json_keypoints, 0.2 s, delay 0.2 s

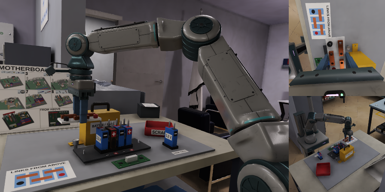R 545 233 135, 0 -1 -100, 100 9 -1, 53. Base. Camera -85 383 289, 85 -52 -12, -52 -85 6
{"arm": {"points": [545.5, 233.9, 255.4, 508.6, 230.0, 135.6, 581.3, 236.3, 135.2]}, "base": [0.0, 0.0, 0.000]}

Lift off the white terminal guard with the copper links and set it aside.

{"arm": {"points": [550.1, 291.1, 201.3, 517.4, 288.0, 81.2, 583.5, 294.4, 81.4]}}
